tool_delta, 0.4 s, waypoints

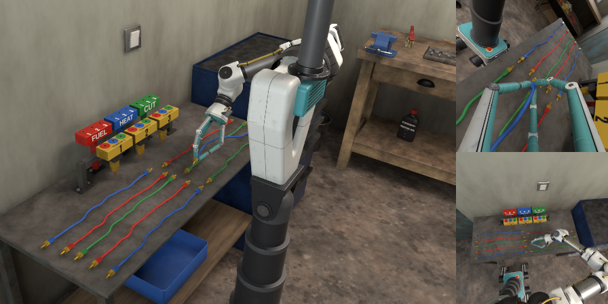R -36 855 1324, -35 70 -63, -94 -24 25, 8, tips 0 -7 198, 12 6 197, -7 8 199. Base. Camera 929, 4 53 85, 100 -8 0

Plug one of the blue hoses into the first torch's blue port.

R573579501522450533536t500530486i463480480m539473475 B500500500
